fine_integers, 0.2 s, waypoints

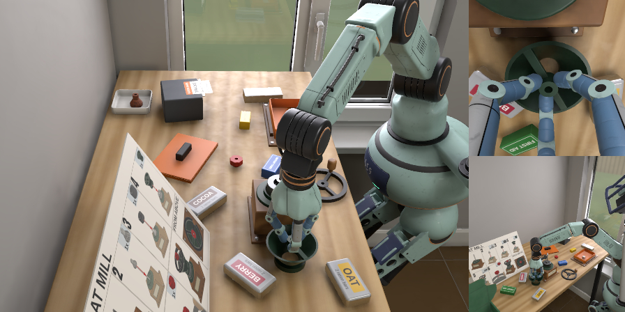R 439 393 63, -1 0 -100, -75 66 1, 16, tips 0 -15 146, 16 8 147, -14 7 146. Base. Camera 725 1061 792, -19 -78 -59, -98 22 3
43923,39273,6302,12998,-28517,-133,1619,0,-1458,14590,1581,819,14659,-1422,714,14647,0,0,0

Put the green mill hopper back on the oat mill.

43922,39272,6502,12995,-28512,-128,145,0,-624,14205,273,211,14036,-229,123,14061,-7,6,1
